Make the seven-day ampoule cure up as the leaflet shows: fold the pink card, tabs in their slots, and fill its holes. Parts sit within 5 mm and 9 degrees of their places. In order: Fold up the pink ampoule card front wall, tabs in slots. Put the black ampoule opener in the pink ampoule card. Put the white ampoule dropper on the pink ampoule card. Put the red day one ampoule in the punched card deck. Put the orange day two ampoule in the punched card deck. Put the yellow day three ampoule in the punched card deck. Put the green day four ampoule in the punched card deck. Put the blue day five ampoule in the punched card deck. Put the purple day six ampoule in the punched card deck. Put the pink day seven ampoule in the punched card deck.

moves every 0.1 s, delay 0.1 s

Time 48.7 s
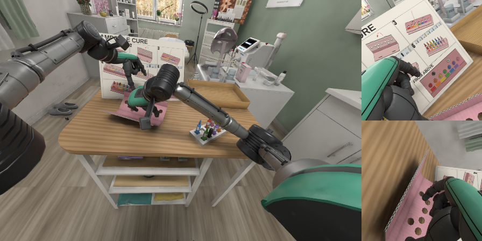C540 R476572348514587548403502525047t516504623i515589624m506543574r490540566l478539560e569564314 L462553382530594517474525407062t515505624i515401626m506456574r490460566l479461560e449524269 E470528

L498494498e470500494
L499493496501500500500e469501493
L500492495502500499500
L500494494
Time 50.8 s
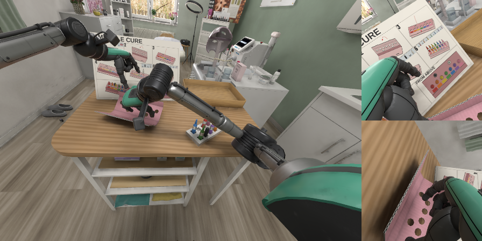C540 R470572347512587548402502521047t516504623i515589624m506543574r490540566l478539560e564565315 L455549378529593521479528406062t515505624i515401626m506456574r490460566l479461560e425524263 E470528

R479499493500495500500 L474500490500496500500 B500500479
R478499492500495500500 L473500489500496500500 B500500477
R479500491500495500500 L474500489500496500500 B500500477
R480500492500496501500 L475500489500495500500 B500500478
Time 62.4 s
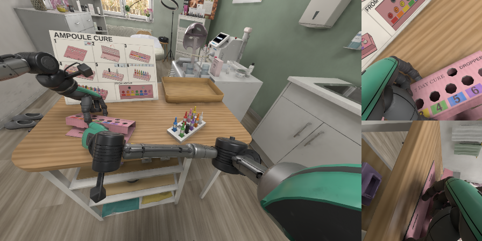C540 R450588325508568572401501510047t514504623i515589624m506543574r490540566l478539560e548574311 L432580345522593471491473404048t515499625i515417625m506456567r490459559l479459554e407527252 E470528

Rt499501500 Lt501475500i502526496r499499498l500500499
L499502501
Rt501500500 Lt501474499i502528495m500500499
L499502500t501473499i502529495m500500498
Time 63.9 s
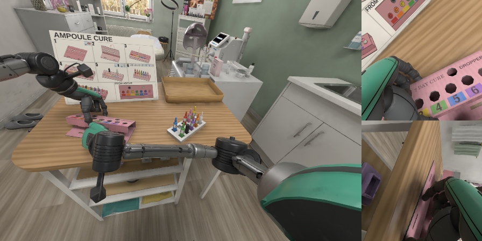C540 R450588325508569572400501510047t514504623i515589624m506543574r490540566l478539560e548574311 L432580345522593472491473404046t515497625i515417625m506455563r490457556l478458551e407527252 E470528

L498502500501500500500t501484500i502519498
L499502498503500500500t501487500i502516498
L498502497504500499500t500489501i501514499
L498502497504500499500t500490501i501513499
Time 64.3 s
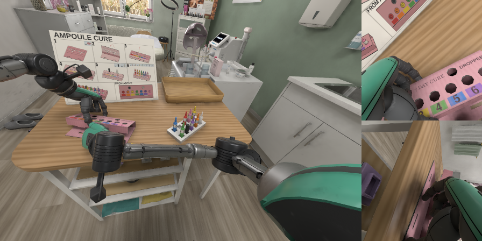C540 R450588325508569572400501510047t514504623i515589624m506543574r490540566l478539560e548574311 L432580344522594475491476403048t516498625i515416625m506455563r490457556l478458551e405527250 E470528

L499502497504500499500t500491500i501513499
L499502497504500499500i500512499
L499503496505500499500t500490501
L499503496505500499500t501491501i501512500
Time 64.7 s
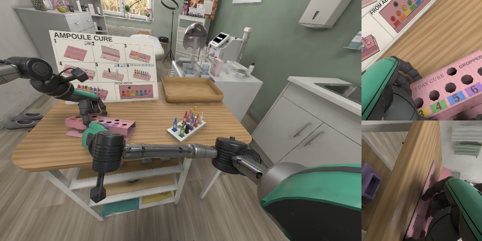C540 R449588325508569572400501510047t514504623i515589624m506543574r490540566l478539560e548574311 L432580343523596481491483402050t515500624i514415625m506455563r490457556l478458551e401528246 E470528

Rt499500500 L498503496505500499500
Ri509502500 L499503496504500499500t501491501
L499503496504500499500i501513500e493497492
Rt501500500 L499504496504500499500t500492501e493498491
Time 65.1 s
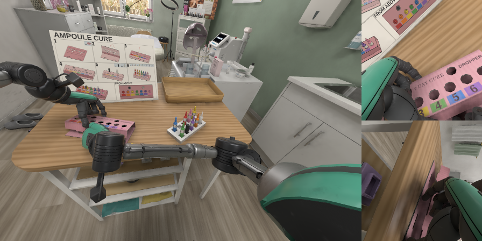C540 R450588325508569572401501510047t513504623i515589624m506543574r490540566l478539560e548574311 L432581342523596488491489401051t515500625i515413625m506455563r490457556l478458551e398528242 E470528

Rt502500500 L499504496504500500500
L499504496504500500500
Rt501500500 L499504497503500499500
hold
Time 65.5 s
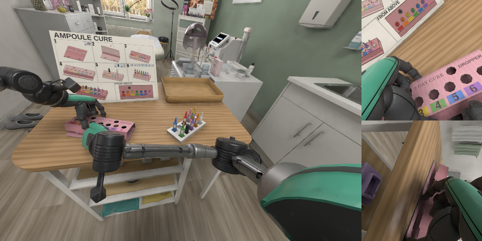C540 R450588325508569572400501510047t514505623i515590623m506543574r490540566l478539560e548574311 L432581341523597494491495401051t515500625i515412626m506455563r490457556l478458551e396528239 E470528

Ri508501501
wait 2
Ri508501502 L499503500
Rt502499500 L499503502
L499504502501500500500
L499505501504500500500
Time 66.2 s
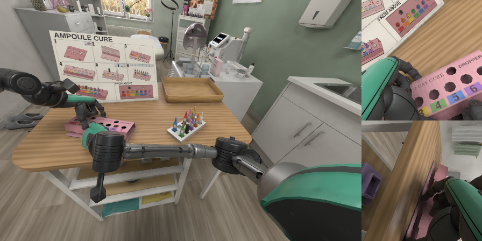C540 R449588325508569572400501510047t514504623i515589624m506543574r490540566l478539560e548574311 L432581342524597494491496401051t515501625i515413626m506455563r490457556l478458551e396528239 E470528

Rt502500500 L499505500507500499500
L499505500508500499500
L499506500508500499500
L500506500508500499500
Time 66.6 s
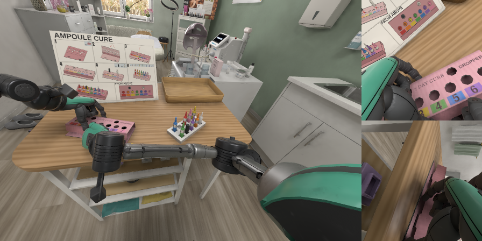C540 R449588325508568572400501510047t514504623i515589625m506543574r490540566l478539560e548574311 L432582342524597503491505401051t516501625i515415626m506455563r490457556l478458551e393530236 E470528

Rt501500500 L500506500507500499500
Rt500501500i508502500
R501511500498500496500t499500500 L499503500502500499500
Rt498500500
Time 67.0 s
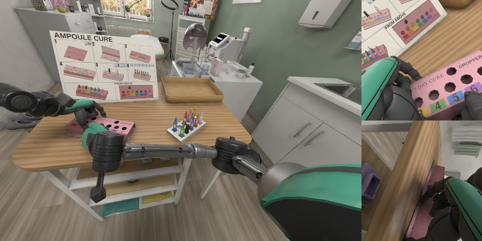C540 R450588325508568572401501510047t514504623i515589624m506543574r490540566l478539560e548574311 L432582342525596510491513401051t515501625i515415626m506455563r490457556l478458551e392531233 E470528

Rt499500500
Rt500500501
Rt502500501i508500501
Rt502500500 L500503501501500500500t500485500i502518498
Rt501500500 L500504500502500500500t500483501i502519498
L500504500503500499500i502519498
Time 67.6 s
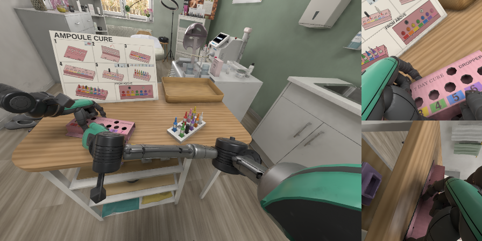C540 R450588325508568573401501510047t513504624i515590624m506543574r490540566l478539560e548575311 L432582342525596511491514401051t516501624i515416626m506455563r490457556l478458551e392531233 E470528

L500504500503501499500t500483501i501517499
Ri508500501
Rt501500499
Ri508499501 Li502519498
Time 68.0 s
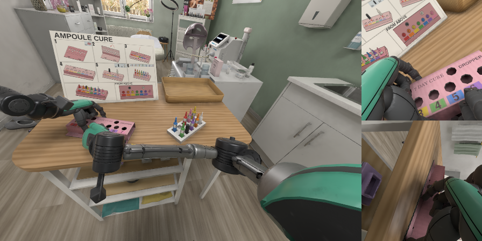C540 R450588325508568573401501510047t513504623i515590624m506543574r490540566l478539560e548575311 L432583342525596513491516402051t516501624i514415626m506455563r490457556l478458551e391532232 E470528

hold
hold
Rt502501500 Lt499483501i502517499
Lt499479500i502522497
L500504501502500500500t499477500i502525496
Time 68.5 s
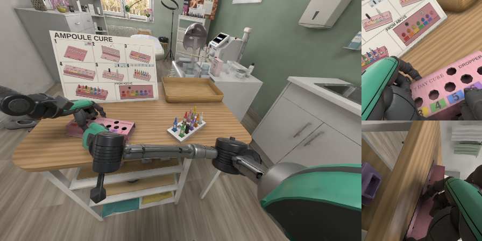C540 R450588325508568573401501510047t514504623i515590624m506543574r490540566l478539560e548575311 L432583342525596513491516402050t516501624i515416626m506455563r490457556l478458551e391532232 E470528

Rt501501500i508498501 Lt499476500
Rt500501500 L500504501502500499500i503525496
L499504500502500499500i503524497
Rt499500500
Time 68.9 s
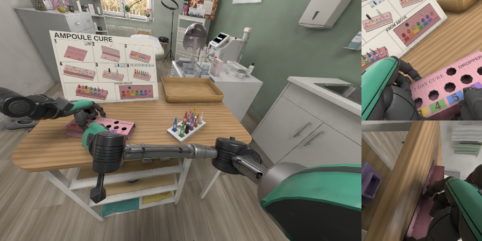C540 R450588325508568573401501510046t514505623i515590624m506543574r490540566l478539560e548575311 L432583342526595515491518402049t515500624i515417625m506455563r490457556l478458551e391532231 E470528

hold
Rt501499501 L500503501501500500500
hold
hold
Rt501500500i508498502 L500504501502500500500t499474499i503528495
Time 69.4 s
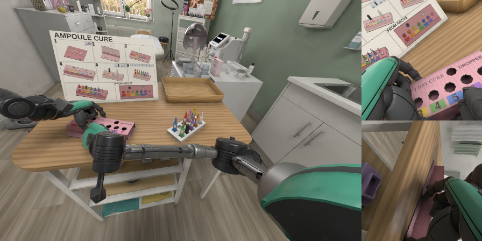C540 R450588325508568573401500510047t513504623i515590624m506543574r490540566l478539560e548575311 L432583342526595515491518402049t515500624i515416625m506455563r490457556l478458551e391532231 E470528

L500504500504500500500t500472499i504530494
R500511500 L500505500504500499500t500471499
Rt502500500i508498501 L500506501504500499500i503530494
Rt499500500 L500506501503501499500
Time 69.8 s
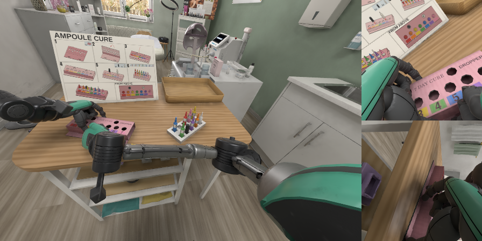C540 R449588325508568573401500510047t514504623i515589625m506543574r490540566l478539560e548575311 L431582342526595519492521403049t516500624i516417625m506455563r490457556l478458551e390532230 E470528

Rt500501500 L500507501
Rt500501500i508499500
Rt502500500 L500507501502500500500
Rt500499500
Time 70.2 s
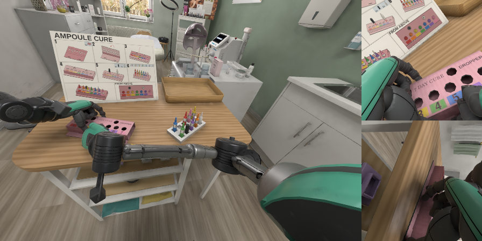C540 R449588325508568573401500510046t513505623i515589624m506543574r490540566l478539560e548575311 L431582342526595519491522403049t516500624i515417625m506455563r490457556l478458551e390533230 E470528

hold
Lt499478500i502522497
L500506502499500500500t500493501i501508500
L500506502497500500500t500501500i500499500
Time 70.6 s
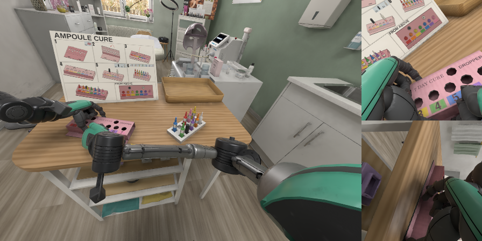C540 R449588325508568573401500510047t513504623i515589624m506543574r490540566l478539560e548575311 L432582342526595518491521403049t515500624i514416625m506455563r490457556l478458551e390532231 E470528

Rt501500500 L500505502498500500500t500502500i500499500
Lt500502500i500499500
Lt500503500i500499500
R501510500 L499502501t500506500i500493500m500500502r500501501l500501501
R501505500t501501499 L499496501t500510499i500487500m500501505r500502504
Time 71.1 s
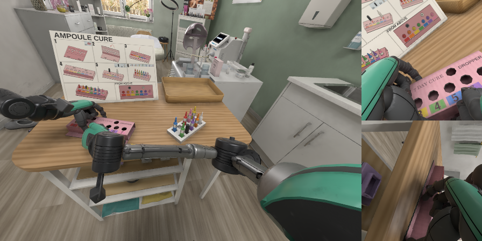C540 R449588325508568573401500510047t513504623i515589624m506543574r490540566l478539560e548575311 L432583342525595516491519402053t515502624i514414625m506455563r490457556l478458551e391532231 E470528

R501498499 L498489501t500510498i501489500m500502507r500501504l501502505e499492499
R500491496t501500500e493493505 L498480501t500504499m500501507r500501507l501501503
R499486493i505497501 L499477500500500500500t500497501m500500505l501501506
R499481489 L501474500t500495501m500499504r500501505
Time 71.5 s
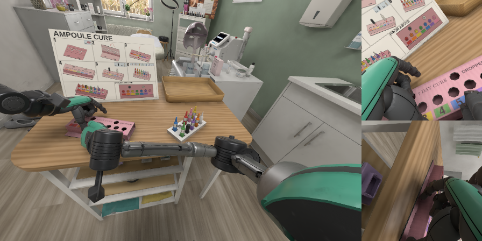C540 R450585323509569571401503510046t515504623i522589625m506543574r490540566l478539560e547572311 L432577341526595516491519402068t515512623i515401626m506457571r490459562l478460555e391528230 E470528

R499478486i494501500 L500473499t500494501r500500502l501501504
R500470490i493502499 L497469496r500500501
R500462496 L493467491
R501454500i497501499 L486470483499500503500
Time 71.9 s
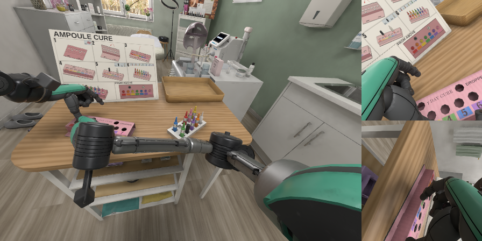C540 R450575319510569571401504510047t515504623i517589624m506543574r490540566l478539560e541569313 L431565340526595516491519402061t515505624i515401626m506456574r490460566l479461559e390524228 E470528

R504452501499501500500i499500500 L478477474499499505500e491487475
R515461506497506502500 L473487466498499507500e489490467
R527473513494511503500 L471495462498499508500e489496463
R535486518492514504500 L471500461497500509500e491498464
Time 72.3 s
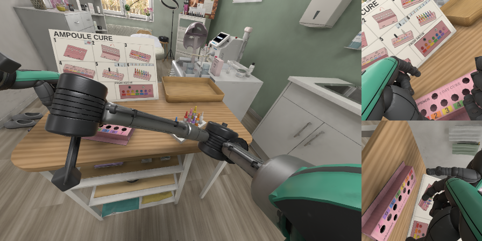C540 R454558321512572569401503515047t515504623i515589624m506543574r490540566l478539560e538563315 L422557329518597515491517402061t515505624i515401626m506456574r490460566l479461560e386521215 E470528

R538495519492515505500 L471500462497500509500
R539500518492516505500 L470501462497499509500
R539500519492516505500 L470500462498499510500
R538499519492515505500e526503500 L470500461498500510500
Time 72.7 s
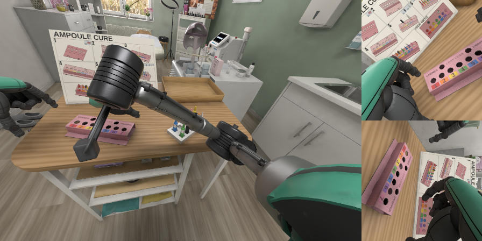C540 R469555328520580556406499535047t515504623i515589624m506543574r490540566l478539560e548566315 L409557313505599512490513401061t515505624i515401626m506456574r490460566l479461560e384521200 E470528

R538500519492515505500e531497502 L471500462497500509500
R538499519492515504500e536489504 L471499462497499509500
R537499518492515504500e538484504 L471500462497499509500
R530499514494512504500e534483503 L470500462498499509500
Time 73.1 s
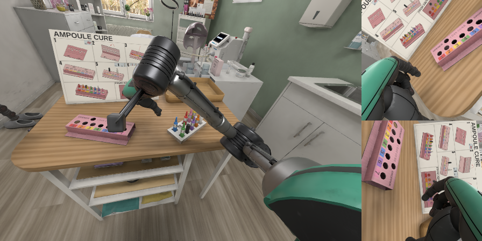C540 R485556336525587542416498554047t515504623i515589624m506543574r490540566l478539560e562562317 L397557297491599509490509401061t515505624i515401626m506456574r490460566l479461560e384524185 E470528

R522500510496509503500e527486501 L470500462498499509500
R511500505e515491501 L470500462497499510500
R504499502499501500500 L470500462497500510500
R500500500499500500500 L471501462498500509500
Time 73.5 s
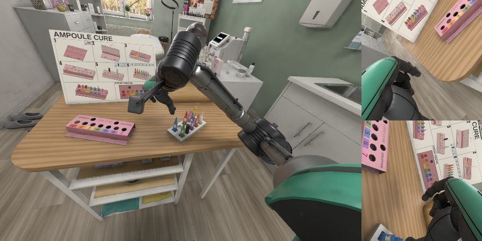C540 R493556339526590535422498563047t515504623i515589624m506543574r490540566l478539560e569558317 L384557281478597506490504401061t515505624i515401626m506456574r490460566l479461560e388528171 E470528

L472500464498499508500
L477500471498499507500
L484500480498500505500
L492501490499500503500
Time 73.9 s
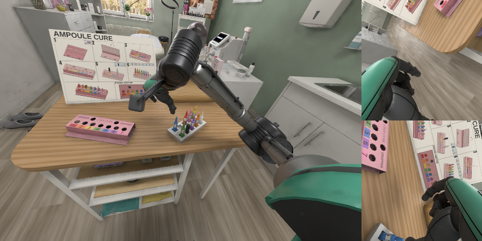C540 R493555339526591534422498563047t515504623i515589624m506543574r490540566l478539560e569558317 L373557267467594504491501400061t515505624i515401626m506456574r490460566l479461560e393532161 E470528

hold
L500500500
hold
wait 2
L501499499
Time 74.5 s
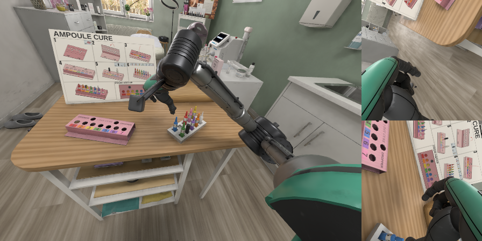C540 R493556339526590534422498563047t515504623i515589624m506543574r490540566l478539560e569558317 L372557266466594503491500400061t515505624i515401626m506456574r490460566l479461560e393532160 E470528

L502498499
hold
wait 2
Rt500499500i500501500m500500501
Rt500496501i502505501m500501512
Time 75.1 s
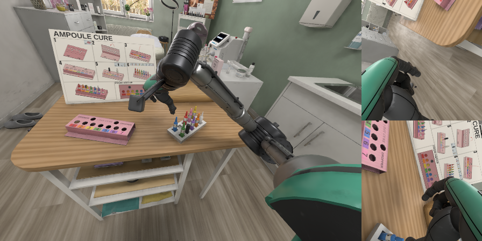C540 R493556339526591534422498563047t515504623i515589624m506543574r490540566l478539560e569558317 L372557266466594503491500400061t515505624i515401626m506456574r490460566l479461560e393532160 E470528

Rt500490501i505510501m499515535 L500500500
Rt500487500i506514500m499537546
Rt500488499i506508500m501557536
Ri504505499m501547516
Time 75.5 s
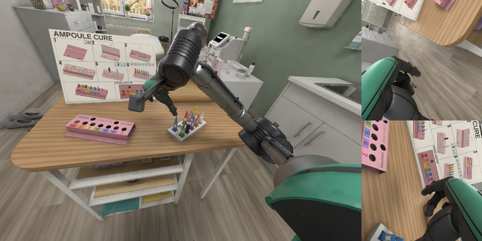C540 R493556339526591534422498563086t515490624i522604625m505578623r490540566l478539560e569558317 L372557266466594503491500400061t515505624i515401626m506456574r490460566l479461560e393532160 E470528

Rm501528502
hold
hold
R502500500500501500500t500505501i500491501m500493500
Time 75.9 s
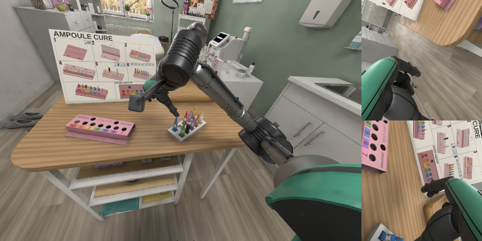C540 R493556339526590534422498563096t515487623i524605624m506606625r490540566l478539560e569558317 L372557266466594503491500400061t515505624i515401626m506456574r490460566l479461560e393532160 E470528

R503500500t500511501i500485501m500488500e506494500
R504500500499502501500t500513501i500486501m500488500e509491500
R506500501498502501500t500514500i500488500m500488500e510491500
R508501501498503501500t500513500i500488500m500488500e510493500
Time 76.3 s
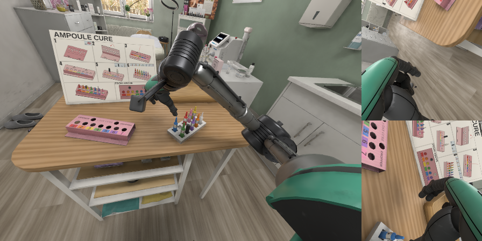C540 R494556339526591532424499565073t515502624i524588626m506592625r490540566l478539560e572556317 L372557266466594503491500400061t515505624i515401626m506456574r490460566l479461560e393532160 E470528

R508501501498504501500t500513500i500489500m500488500e511493500
R509500501498504502500t500513500i500488500m500488500e511493498
R511500501497505502500t500511500i500488500m500488500e512493498
R512500501497505502500t500510500i500489500m500488500e513492497
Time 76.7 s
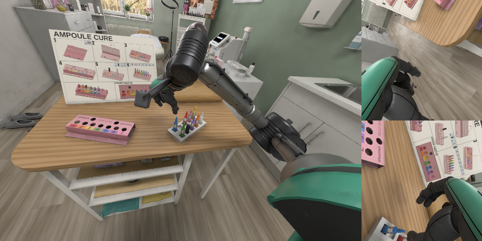C540 R498556340526593528428499569042t515517624i524573626m506576625r490540566l478539560e577553317 L372557266466594503491500400061t515505624i515401626m506456574r490460566l479461560e393532160 E470528

R512501502497505501500t500509500i500494500m500493500e513492497
R511500502498505501500t500504500i500497500m500495500e513492497
R511501501497505502500t500503500m500497500e513493497
R512501501497505502500i500498500m500499500e513495496
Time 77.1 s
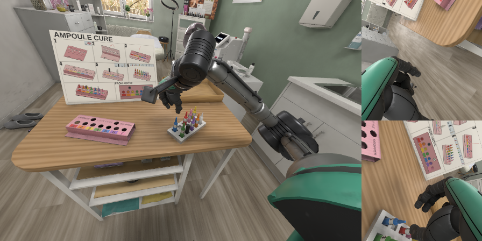C540 R503557340525594522433500574027t515525624i524566626m506568625r490540566l478539560e582550316 L372557266466594503491500400061t515505624i515401626m506456574r490460566l479461560e393532160 E470528

R512500502497505502500t501510497i499494498m500495498r500500498l501501498
R512500502497505502500t500501500i500499500m500499500r500500501l501500500
R512501502497505502500t500500501i500502500r500500501
R512501501497506501500r500500501l500500501
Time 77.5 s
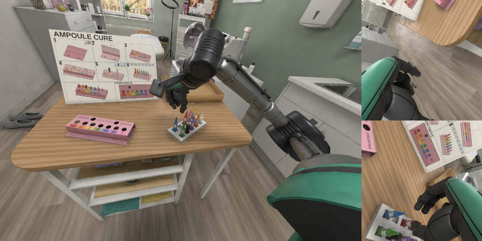C540 R508557341524596516439502579022t515528624i523564625m506565625r490540566l479539559e587549313 L372557266466594503491500400061t515505624i515401626m506456574r490460566l479461560e393532160 E470528

R512501501498506501500
R511501502498505502500
R511502502497504502500
R511502501497504501500
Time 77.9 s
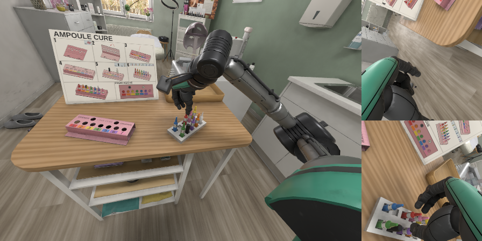C540 R512558341523597511444503583023t515527625i523566625m506566625r490540566l479539560e591548311 L372557266466594503491500400061t515505624i515401626m506456574r490460566l479461560e393532160 E470528

R511503501497505501500
R509503501498505502500
R508504501498504501500
R507505501498503501500
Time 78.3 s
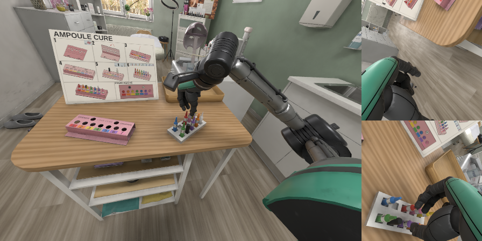C540 R516559341522597506450505586023t515527625i523566625m506566625r490540566l479539560e595547309 L372557266466594503491500400061t515505624i515401626m506456574r490460566l479461560e393532160 E470528

R506506501
R504506501
R501505500500501500500
R500509500
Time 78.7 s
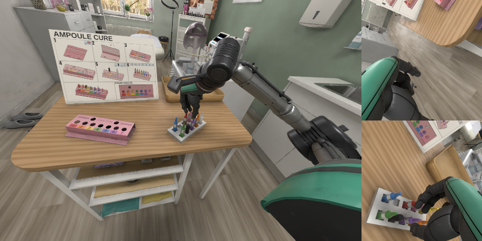C540 R518562342521598505452506587023t515527625i523566625m506566625r490540566l479539560e597547307 L372557266466594503491500400061t515505624i515401626m506456574r490460566l479461560e393532160 E470528

R500514500
R501518500
R500519499
R500518500
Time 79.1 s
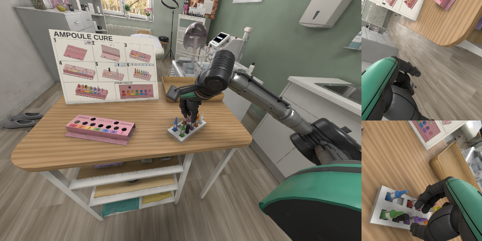C540 R518569342521598505452506587023t515527625i523566625m506566625r490540566l479539560e599547305 L372557266466594503491500400061t515505624i515401626m506456574r490460566l479461560e393532160 E470528

R500515500
R500509500
hold
hold
